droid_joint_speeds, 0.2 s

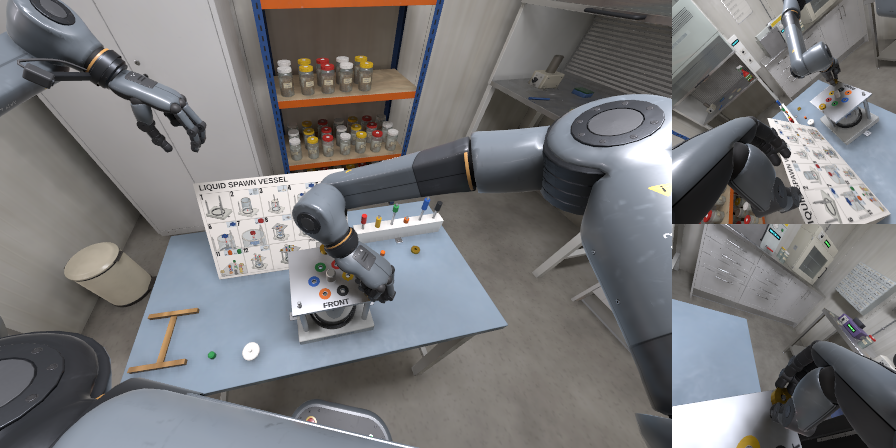R joints 102 25 -105 90 -68 100 7, 378 -18 197, -3 -5 -100, -35 -94 6, 19, tips 16 28 123, 25 63 124, 6 64 125, -14 43 57. L joints 62 95 -58 70 -43 88 102, 524 421 411, 0 0 -100, -33 94 0, 40, tips 16 -18 123, 26 -75 125, 6 -75 125, -13 -40 67. Torso joints 718. Base. Head 10 48. Camera 129 15 671, 66 12 -74, 18 -98 0

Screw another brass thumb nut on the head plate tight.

[-0.33, 0.28, 0.02, -0.29, 0.79, -0.19, 1.28, 0.95, 0.000, 0.000, 0.000, 0.000, 0.000, 0.000, 0.000, 0.000, 0.000, 0.000, 0.000, 0.000, 0.00, 0.00, 0.00, 0.00, 0.00, 0.00, 0.00, 0.58, 0.000, 0.000, 0.000, 0.000, 0.000, 0.000, 0.000, 0.000, 0.000, 0.000, 0.000, 0.000, -0.001, 0.000, 0.000, 0.00, 0.00, 0.00]
